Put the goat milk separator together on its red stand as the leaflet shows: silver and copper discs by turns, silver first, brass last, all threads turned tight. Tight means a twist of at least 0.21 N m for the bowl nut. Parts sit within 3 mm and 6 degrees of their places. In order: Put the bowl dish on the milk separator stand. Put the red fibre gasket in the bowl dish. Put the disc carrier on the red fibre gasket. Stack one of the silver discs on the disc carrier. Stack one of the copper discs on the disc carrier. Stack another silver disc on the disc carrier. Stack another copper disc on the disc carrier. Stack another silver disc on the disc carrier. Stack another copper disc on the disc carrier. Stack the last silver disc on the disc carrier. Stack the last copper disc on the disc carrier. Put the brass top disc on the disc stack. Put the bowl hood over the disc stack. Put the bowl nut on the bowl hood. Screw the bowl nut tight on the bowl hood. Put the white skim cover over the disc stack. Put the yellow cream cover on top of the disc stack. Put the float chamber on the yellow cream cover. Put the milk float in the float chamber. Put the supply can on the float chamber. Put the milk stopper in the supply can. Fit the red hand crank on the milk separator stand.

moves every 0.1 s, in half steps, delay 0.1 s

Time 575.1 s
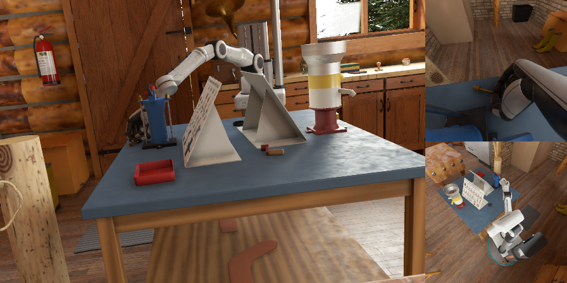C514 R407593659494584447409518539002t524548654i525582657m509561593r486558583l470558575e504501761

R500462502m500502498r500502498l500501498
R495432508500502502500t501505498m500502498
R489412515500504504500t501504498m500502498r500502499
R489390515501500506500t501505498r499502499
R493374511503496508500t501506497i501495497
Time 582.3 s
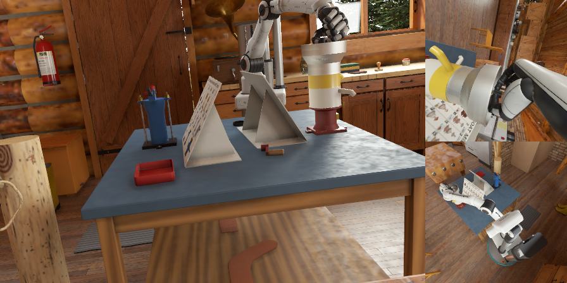C514 R607507625433552446562499422004t525548655i525582657m509564589r485561580l469559572e582457777

Rt500499500
Rt500498500i500502500
Rt500497500i500503500
Rt500494500i499507500m500499503r500499502l500499502
Rt500496500m500499508r500500505l500499504
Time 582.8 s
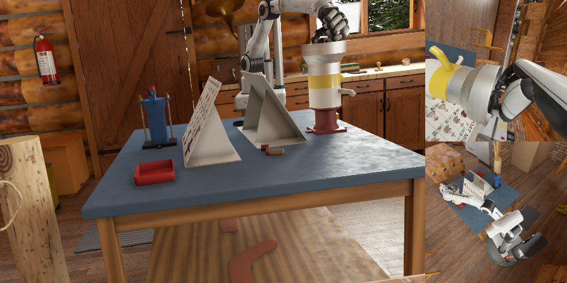C514 R607507626433552446562499422008t525545655i525586657m509564589r485561580l469559572e582457777

Rm500499508r500499506l500498504
Ri500501499m500500509r500499504l502496505
Rt499501500m500499508r501496506l502498505
Rm500500503r500498507l501500503
Rm500500503r500498505l500500503
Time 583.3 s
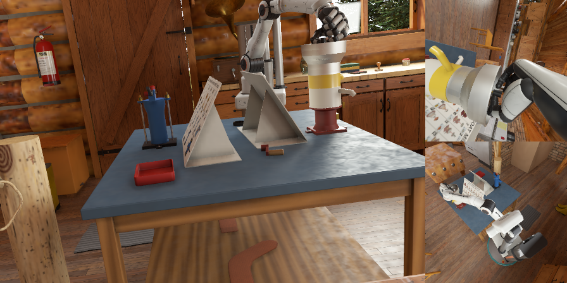C514 R607507625433552446562499422013t524543655i525591656m509562602r486557590l470556581e582457777

Rm500500503r500500503l500500503
hold
R500496504l501500502
R507490509
R516480517
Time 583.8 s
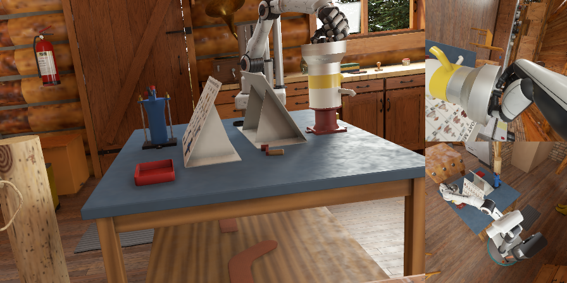C514 R607506626433552447562499422012t524543655i525591656m509562605r486557593l470555584e582457777

R522466522
R524452526
R531438529
R531436531t500499500
R516470517
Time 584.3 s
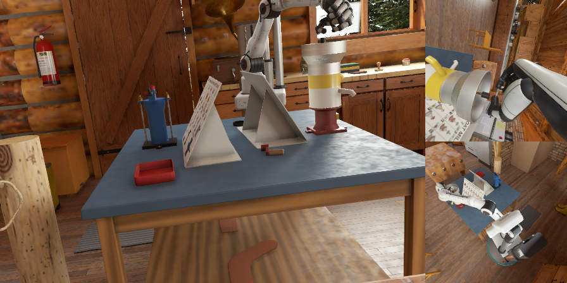C514 R614495632433552446562498422012t524543655i525591656m509562605r486557593l470555584e583455781

R496506500
R489516493
hold
hold
hold
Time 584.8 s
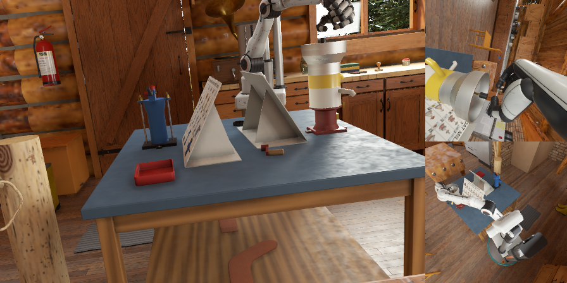C514 R615494632433552446562499422013t524542655i525591656m509562605r486557593l470555584e584454781

hold
B497504498
B492511494
B486519489
B481527485
B476534481
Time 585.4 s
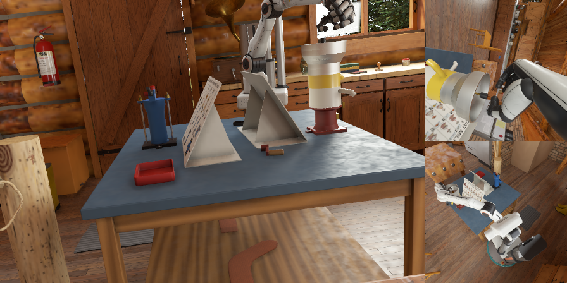C514 R616494634432552448560499420013t524542655i525591656m509562605r486557593l470555584e591454785

B471541477
B468545474
B465549472
B463553470
B462555469
